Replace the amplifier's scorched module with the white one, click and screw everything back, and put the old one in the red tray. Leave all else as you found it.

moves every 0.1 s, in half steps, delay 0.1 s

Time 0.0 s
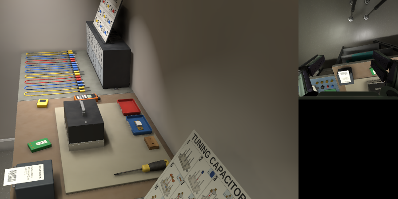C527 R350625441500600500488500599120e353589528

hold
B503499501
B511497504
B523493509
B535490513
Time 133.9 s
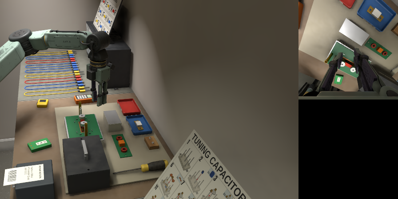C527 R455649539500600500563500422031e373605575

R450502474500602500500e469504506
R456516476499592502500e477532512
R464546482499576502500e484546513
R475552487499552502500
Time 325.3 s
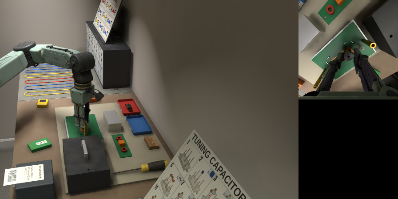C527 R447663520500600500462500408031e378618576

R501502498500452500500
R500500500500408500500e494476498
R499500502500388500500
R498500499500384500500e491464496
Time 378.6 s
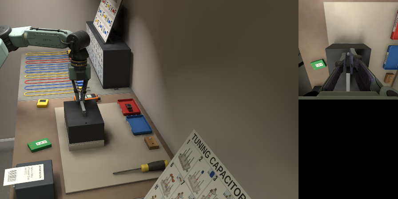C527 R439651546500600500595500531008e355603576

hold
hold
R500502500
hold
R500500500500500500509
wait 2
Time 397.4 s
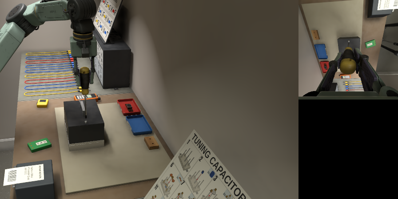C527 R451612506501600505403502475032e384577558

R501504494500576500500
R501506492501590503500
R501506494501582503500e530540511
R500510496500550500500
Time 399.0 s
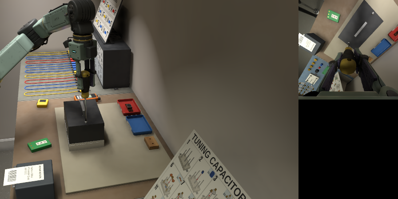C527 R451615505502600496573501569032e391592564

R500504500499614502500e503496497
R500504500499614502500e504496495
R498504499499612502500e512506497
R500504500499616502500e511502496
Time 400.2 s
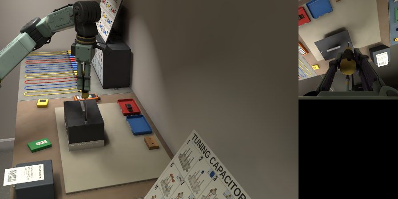C527 R451615505496600503476502403032e396591561

R500504500499524502500
hold
hold
R500496500e494490498
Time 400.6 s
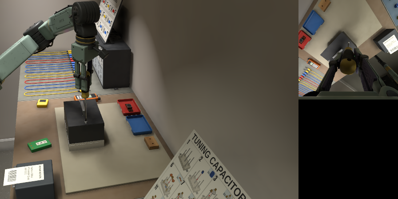C527 R451615505496600504456502410032e397592561

R500490500499490502500e489480495
R500490500500448500500e476466494
R500494500501406498500e464454493
R500498500500386500500e458448491
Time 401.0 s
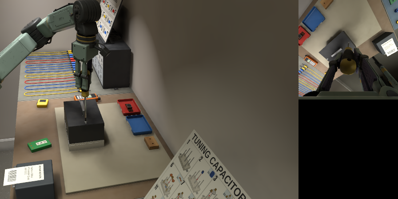C527 R452613505495600503482502402032e392585560

R500500500500384500500e471470496
R500500500501380498500e487496505
R500500500500382500500e489500506
R499500502500384500500e487498505
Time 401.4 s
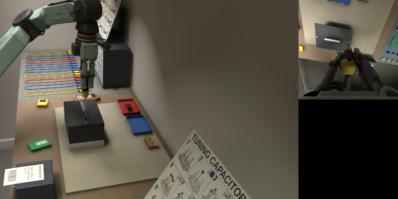C527 R452613505495600499556502417032e388582560

R499498502500384500500e489504506
R500498500500384500500e492508508
R500500500500380500500e491502505
R500500500500380500500e489498504
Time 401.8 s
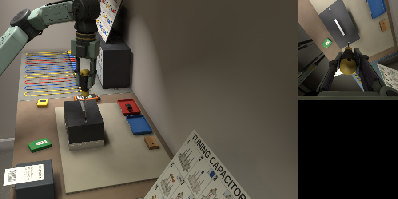C527 R452613505498600495600502502032e385582561

R498500499500382500500e490498502
R500500500500382500500e493500501
R500500500500380500500e496498500
R500498500500380500500e498498499
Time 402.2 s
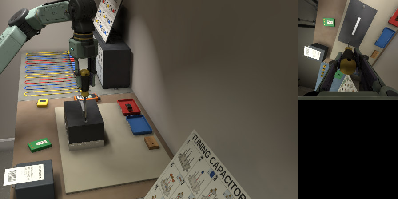C527 R451613505503600496560502580032e383582562

R500498500500384500500e503500499
R500500500500382500500e505500498
R500500500500382500500e508498497
R500500500500382500500e507496494
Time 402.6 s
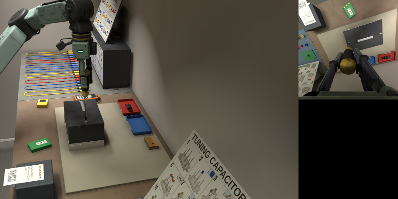C527 R451613505505600500476501597032e384581561

R500500500500382500500e508494492
R500500500500382500500e509496493
R501500498500390500500e513500495
R500506500500432500500
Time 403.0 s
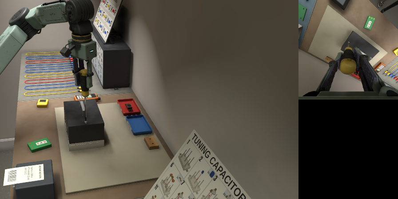C527 R451613505503600504410501543032e386581560

R500514500500482500500
R498510499500546500500
R500506500500594500500e520546520
R502504501499614502500
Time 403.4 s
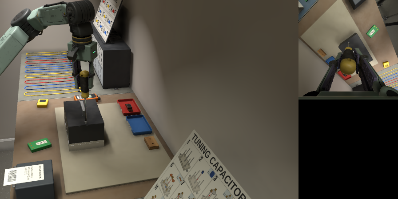C527 R451615505504600504412501547032e389585562

R500504500497620501500e518542514
R500504500497620501500e506528511
R500504500498620499500e500518509
R500504500500620500500e496506505
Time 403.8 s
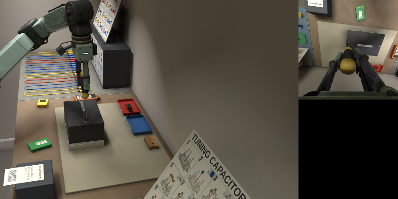C527 R451615505505600500480501598032e391592564

R500504500499622502500e497504503
R500504500499620502500e502504501
R500504500499622502500e508510501
R500504500499620502500e507504499
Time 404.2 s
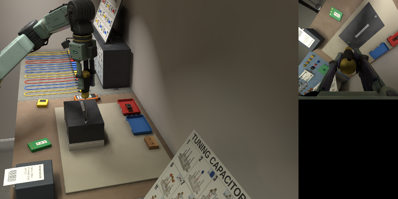C527 R451615505503600496565502576032e392593564

R501504498499618502500e502494496
R498504499500620500500e501488494
R498504499500618500500e509500495
R500504500499622502500e513502495
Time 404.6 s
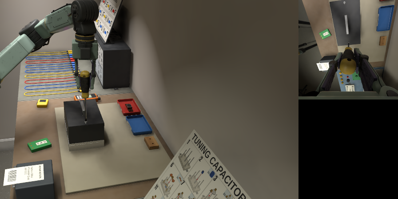C527 R451615505499600495600501497032e393592563

R500504500499620502500e509494493
R500504500499622502500e503488493
R500504500499620502500e505492493
R500504500499618502500e505492493
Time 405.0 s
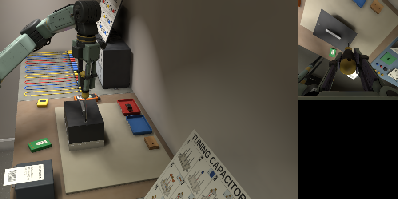C527 R452615505495600498560502420032e394590562

R500504500500620500500e506498496
R498504499500618500500e503500497
R500504500500610500500e512512498
R500504500499570502500
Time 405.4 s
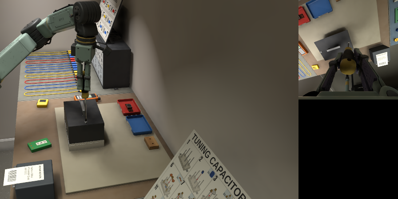C527 R451615505496600503477502403032e396591561

hold
hold
hold
R500496500e496490498
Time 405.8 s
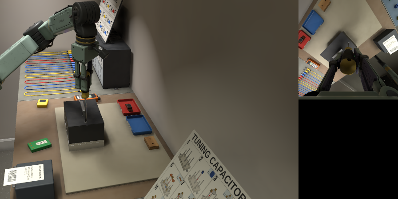C527 R451615505496600504457502410032e397592561

R500490500500492500500e491480496
R500490500500452500500e479466493
R500494500500406500500e465454491
R500498500500384500500e456446490
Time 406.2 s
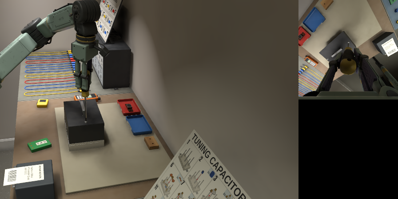C527 R451614505495600503471502404032e394588561

R500498500500380500500e469468495
R500498500500380500500e482488501
R500500500500382500500e489500506
R499500502500382500500e490504509
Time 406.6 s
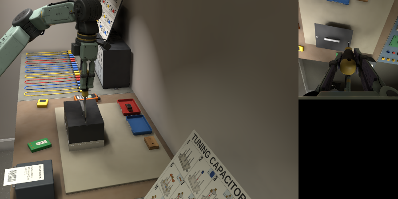C527 R452613505495600498565502424032e387581560

R500500500500384500500e491506507
R500500500500382500500e491504505
R500500500502380501500e491502505
R500498500502382501500e491502505
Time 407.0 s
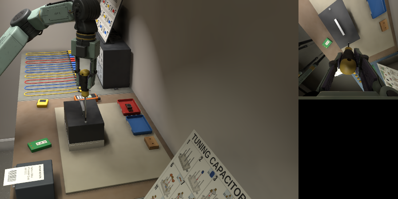C527 R452613505498600495600502503032e385582561

R500500500500384500500e489500504
R500500500500382500500e492500503
R500500500500380500500e495498502
R500500500500382500500e497500501
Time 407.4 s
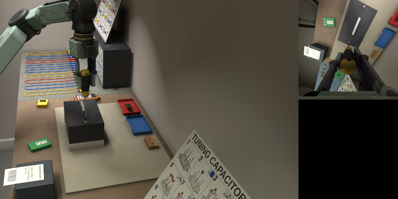C527 R451613505503600496560502580032e383582562

R498498499500382500500e503500499
R500498500500380500500e505500498
R500500500500382500500e506498496
R500500500500382500500e507496494
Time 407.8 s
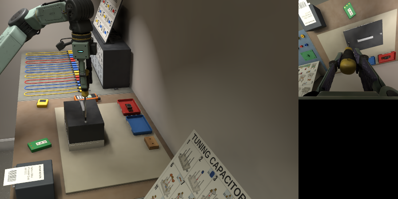C527 R451613505505600500476502597032e384581561

R500500500500384500500e509496493
R500500500500380500500e510494491
R500502500500390500500e513500495
R500506500500430500500
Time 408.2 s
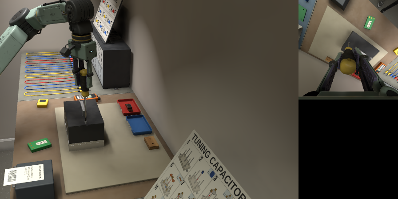C527 R451613505503600504410501543032e386581560

R500514500500484500500
R500510500500546500500
R500504500500594500500e523546517
R500504500499614502500e525552517
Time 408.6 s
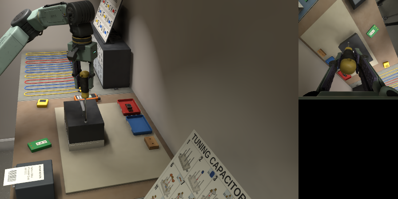C527 R451615505504600504412501547032e389586562

R500504500499620502500e518542514
R500504500499622502500e510532511
R500504500497618501500e501518507
R500504500499620502500e496506505
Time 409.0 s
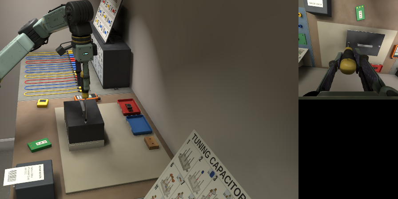C527 R451615505505600500470501595032e391592564

R500504500500622500500e497504503
R500504500500620500500e499502502
R500504500499618502500e500500500
R500504500499620502500e505502498
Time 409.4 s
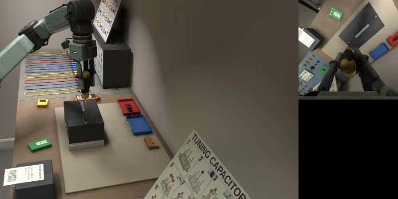C527 R451615505503600496564501577032e391592564

R500504500500622500500e508502497
R500504500499620502500e504494495
R500504500499622502500e502490494
R498504499500618500500e511500496
